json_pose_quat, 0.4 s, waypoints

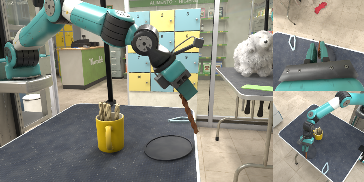R 903 -275 162, 59 24 -77, 38 -92 0, 14. Camera 897 -882 308, -22 95 -23, 97 22 -2
{"arm": {"position": [0.903, -0.275, 0.162], "rotation": [0.067, -0.923, -0.182, -0.332], "gripper": 0.014}}

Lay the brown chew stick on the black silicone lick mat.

{"arm": {"position": [0.822, -0.311, 0.080], "rotation": [0.037, -0.966, -0.189, -0.172], "gripper": 0.012}}
